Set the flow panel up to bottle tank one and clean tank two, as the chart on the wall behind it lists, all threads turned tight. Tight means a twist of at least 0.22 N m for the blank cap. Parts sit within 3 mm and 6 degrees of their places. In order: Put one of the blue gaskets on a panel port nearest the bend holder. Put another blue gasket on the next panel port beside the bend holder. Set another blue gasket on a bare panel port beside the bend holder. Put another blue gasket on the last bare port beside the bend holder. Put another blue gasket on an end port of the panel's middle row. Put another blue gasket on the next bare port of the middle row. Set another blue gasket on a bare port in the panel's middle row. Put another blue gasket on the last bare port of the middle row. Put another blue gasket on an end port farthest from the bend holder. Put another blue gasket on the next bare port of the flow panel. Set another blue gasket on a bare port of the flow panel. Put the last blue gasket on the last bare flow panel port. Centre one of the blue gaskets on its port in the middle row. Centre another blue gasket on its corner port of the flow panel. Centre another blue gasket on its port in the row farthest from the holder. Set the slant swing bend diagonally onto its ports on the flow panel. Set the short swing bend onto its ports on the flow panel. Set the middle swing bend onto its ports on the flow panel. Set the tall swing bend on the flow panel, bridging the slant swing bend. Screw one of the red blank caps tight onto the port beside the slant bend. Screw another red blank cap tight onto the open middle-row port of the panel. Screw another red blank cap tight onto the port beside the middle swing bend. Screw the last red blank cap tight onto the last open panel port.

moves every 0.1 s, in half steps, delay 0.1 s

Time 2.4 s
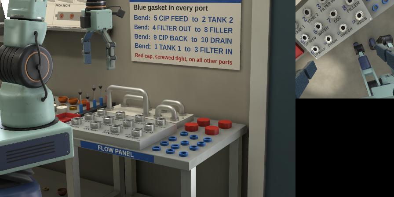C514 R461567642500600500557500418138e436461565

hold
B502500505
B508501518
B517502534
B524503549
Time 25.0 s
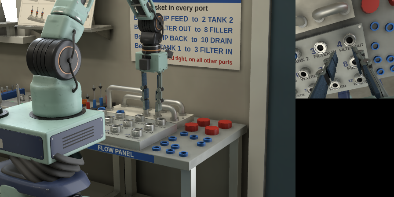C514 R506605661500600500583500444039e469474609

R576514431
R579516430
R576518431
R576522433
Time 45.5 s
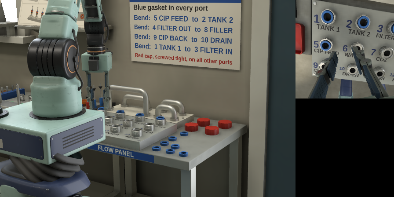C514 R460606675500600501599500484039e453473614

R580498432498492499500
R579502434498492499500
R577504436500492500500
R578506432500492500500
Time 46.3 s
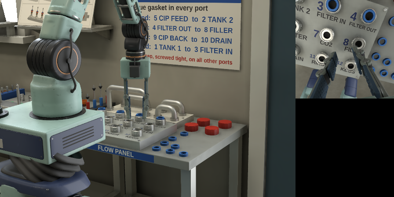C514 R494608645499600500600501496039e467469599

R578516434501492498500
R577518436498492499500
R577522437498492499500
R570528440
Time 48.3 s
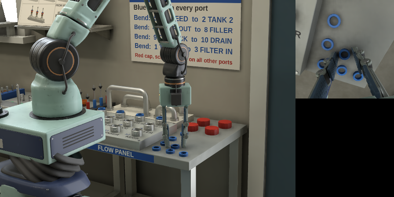C514 R521625623500600500600500504039e488478595

R500500500500500500461
hold
hold
hold
R500498500
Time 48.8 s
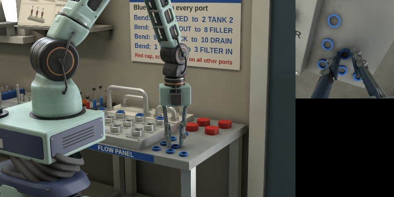C514 R521625623500600500600500504026e488478595

R500486500
R495472505
R474458522
R454448542
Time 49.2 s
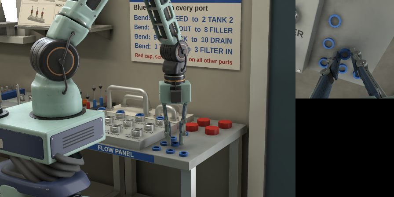C514 R520621624500600500600500504026e484474594

R438452556
R429460564
R426470567499502502500
R424474567
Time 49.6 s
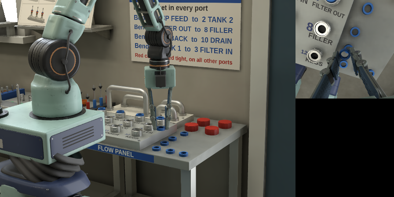C514 R508611635501600500600499504026e474470595

R424480569
R423482571
R423488573
R421490570500502500500
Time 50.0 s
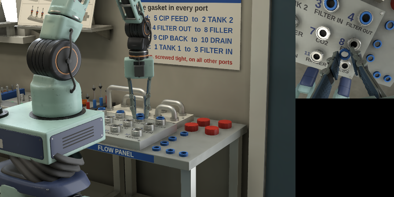C514 R491607650500600500600500503026e465469600

R421494572
R423500571
R426510567
R435520557
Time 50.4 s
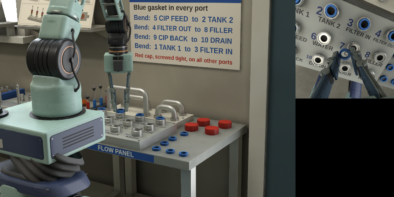C514 R474605666501600500600499502026e459471608

R457524536
R481526518
R497516505
hold
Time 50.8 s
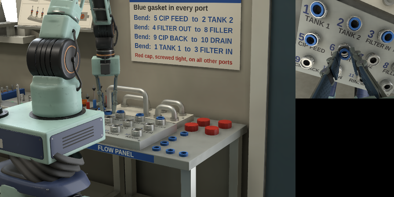C514 R464610675500600500600500502026e457475617

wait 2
R500500500
hold
R498502499
hold
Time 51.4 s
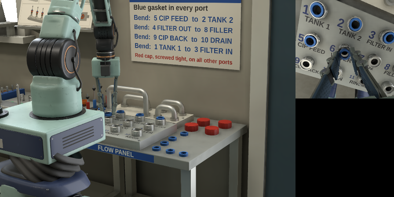C514 R464611675500600500600500502026e457475617

R500504500
R500506500
R500508500
R500508500
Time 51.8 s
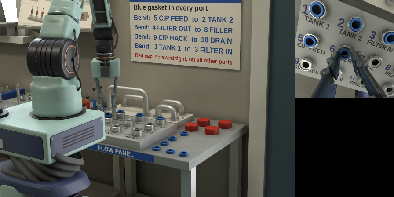C514 R464612675500600500600500502026e457476618

hold
hold
R500502500500500500510
hold
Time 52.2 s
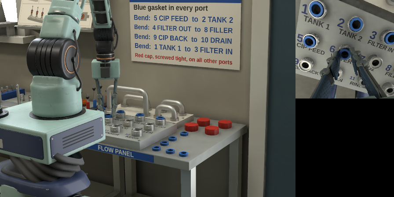C514 R464612675500600500600500502026e457476618

hold
hold
R500494500
R501482498
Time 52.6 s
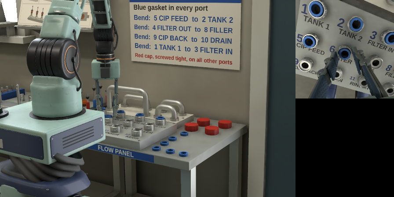C514 R464613675500600500600500502036e457476618

R512472485
R528468464500498500500
R544470443500494500500
R554480429500492500500
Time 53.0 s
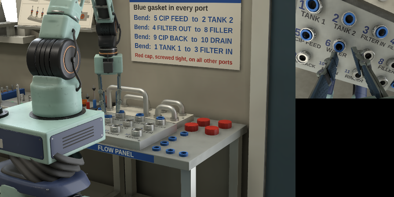C514 R468607669500600500600500504036e457472612

R558490422499492502500
R560498421498490501500
R560502421498490499500
R560506423500490500500
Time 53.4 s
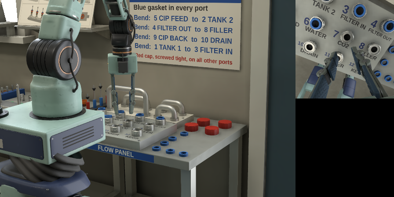C514 R481605652500600500599500511036e461467601

R560510421500490500500
R560514423498490499500
R557520424498490499500
R557526424499490498500
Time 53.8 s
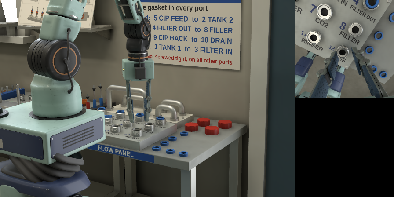C514 R495608633499600500598501519036e467466592

R553534431501492498500
R545544439500494500500
R532544459498496499500
R516534479
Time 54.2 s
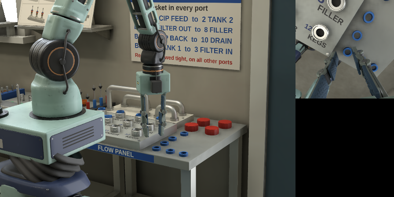C514 R505616621499600501597501524036e474468589

R505522495
hold
hold
hold
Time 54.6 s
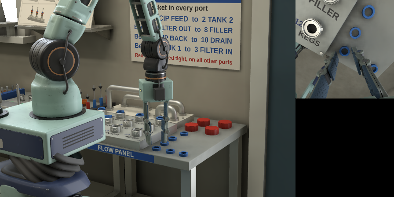C514 R506620619500600500597500524036e478471592

R501500498
R500506500
R500516500
R500522500
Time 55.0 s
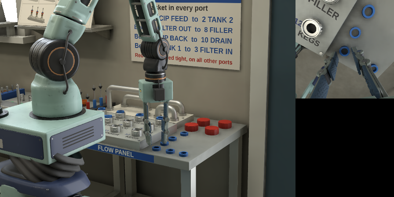C514 R506621619500600500597500524036e479472593

R500522500
R499514502
R499508502
hold
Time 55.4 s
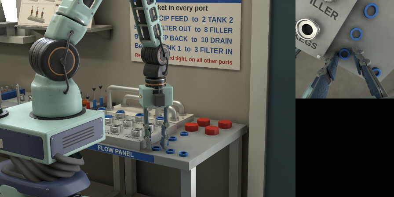C514 R506625619500600500597500524036e482474595

hold
R501500498500500500464
hold
R500500500
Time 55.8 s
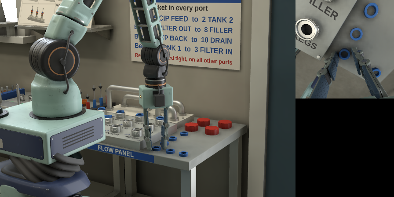C514 R506625619500600500597500524027e482474595

hold
hold
hold
R500498500
R500486500
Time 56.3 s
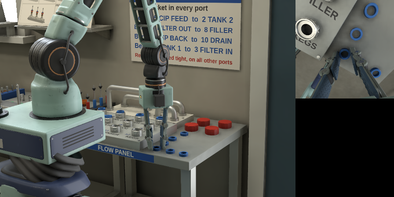C514 R506625619500600500597500524026e482474595

R497470503
R489450520500502500500
R478436538500506500500
R468438558500510500500
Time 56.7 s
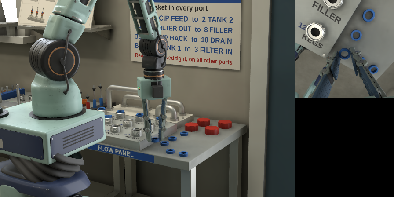C514 R503614623500600500598500522026e473468591

R460450574500514500500
R453462585499514502500
R451472591499514502500
R451486591500514500500
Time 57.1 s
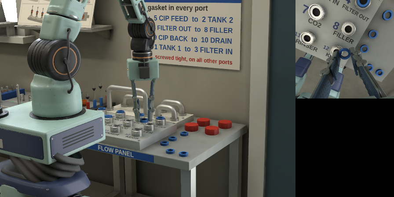C514 R493605641500600499599500512026e465466595

R452498589502512501500
R453510583502510501500
R460522572502510501500
R475530547
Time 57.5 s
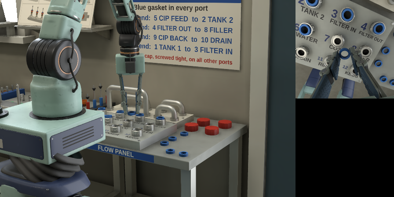C514 R484606658500600499600500504026e463469603

R491528520502502501500
R497516503
hold
hold
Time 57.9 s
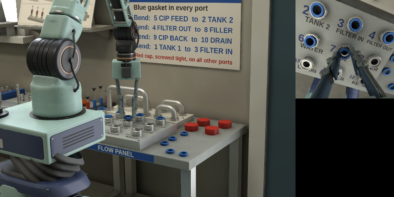C514 R482611662500600500600500502026e464473610

hold
hold
R501502498
R501504498
R500506500
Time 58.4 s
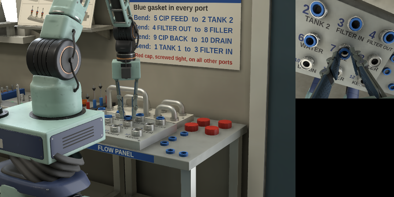C514 R482611662500600500600500502026e464473610

R500506500
R500508500
hold
hold
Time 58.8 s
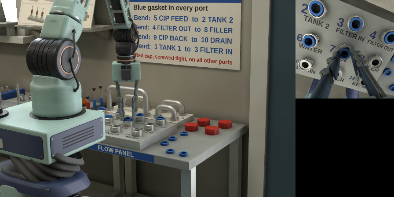C514 R482612662500600500600500502026e464473611

R500502500500500500510
R500502500500500500509
hold
hold
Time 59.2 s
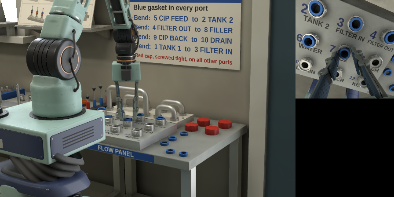C514 R482613662500600500600500502036e464473611

R500498500
R500486500
R506474500
R534468497500496500500
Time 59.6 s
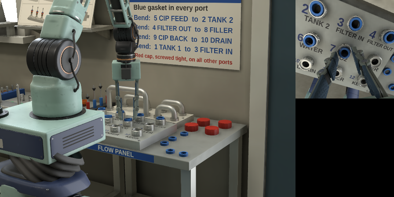C514 R482610662500600500600500502036e464472609

R564468492500492500503
R586478488500490500500
R597492486500488500500e550512484
R599504487500486500500
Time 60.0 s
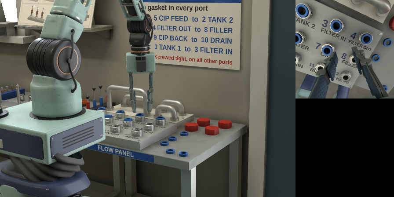C514 R499605660500600500600500510039e471473604

R601512487500486500500
R596522488500488500500
R592532487500488500500
R580542488501488498500
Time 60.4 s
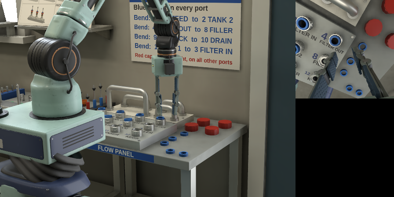C514 R518609657499600500598501518039e481477604

R567550491501490498500
R536544497501494498500
R515532500
R502516501
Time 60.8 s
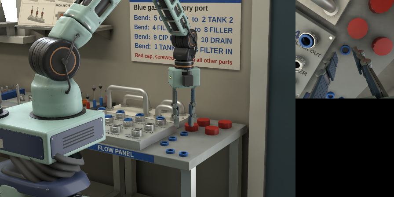C514 R530619655499600500597501525039e492487607

hold
hold
hold
R500510500
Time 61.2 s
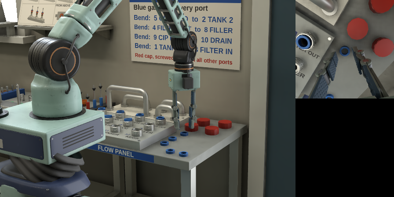C514 R530620655500600500597500525039e492487607

R500522500
R502524501
R502518501
R500510500
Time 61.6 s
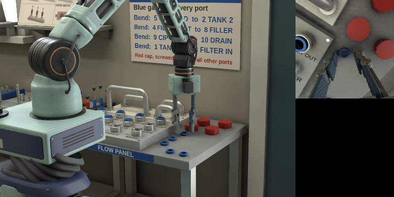C514 R531624655500600500597500524039e493489608

R500506500
hold
hold
R500500500500500500461
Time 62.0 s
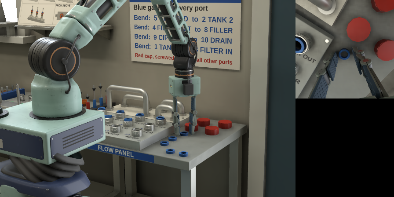C514 R531625655500600500597500525039e494490609

hold
hold
hold
hold
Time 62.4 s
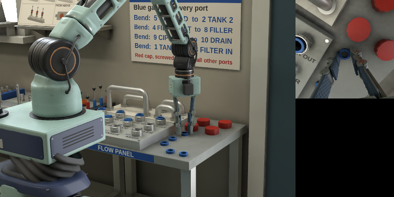C514 R531625655500600500597500524027e494490609

hold
R500496500
R498484499
R492468498500502500500
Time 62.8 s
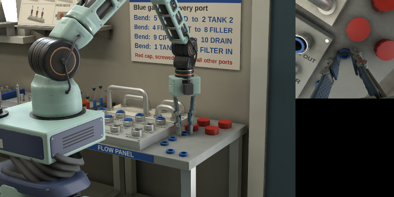C514 R531624655500600500597500524027e494490609

R474446495500508500500
R451432491500514500500
R425438486500518500500
R407456484498520501500
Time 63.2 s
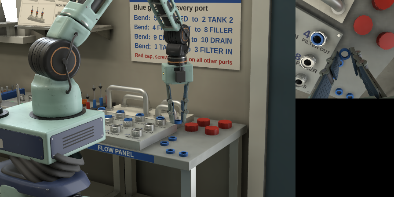C514 R520611653501600501599499515027e483478603

R403478483498520501500
R409496484499518502500
R435512487499512502500
R470520494
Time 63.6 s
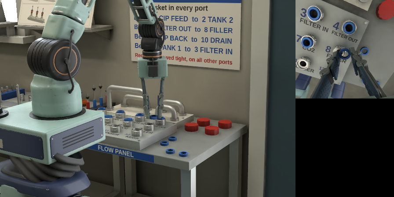C514 R503608650501600500600499503027e473472601

R490518497
R498506499
hold
hold
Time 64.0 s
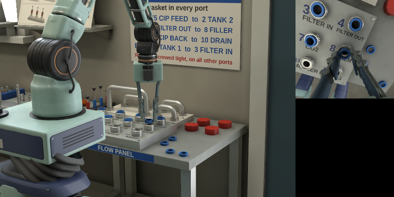C514 R500611650500600500600500502027e472472603

R500502500
R501502498
R501504498
R500506500
R500508500
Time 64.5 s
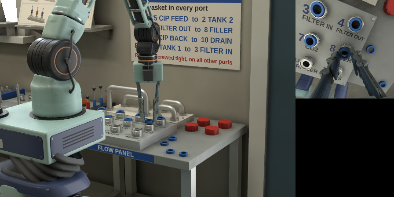C514 R500611650500600500600500502027e472473603

R500508500
hold
hold
hold
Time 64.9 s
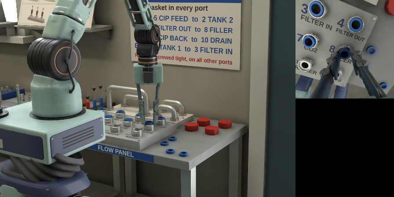C514 R500613650500600500600500502027e473473604

R500500500500500500510
R500500500500500500509
hold
hold
R500496500
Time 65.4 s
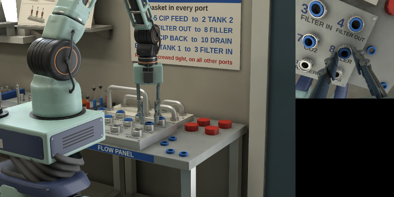C514 R500613650500600500600500502036e473473604

R500486500
R514480495500494500500
R537478487500482500500
R561488479500466500503
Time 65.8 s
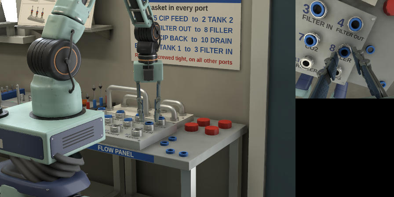C514 R501610650500600500600500504036e472472602

R575506474502454501500
R571528475500452500500
R552546483500456500500
R532548490500466500500
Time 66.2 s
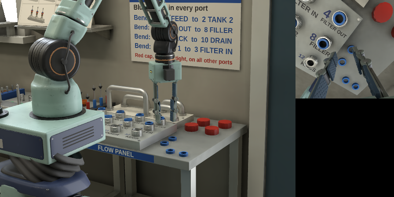C514 R516611644500600500594500534039e481475598

R512536495500484500500
R502520499501496498500
R500508500
hold
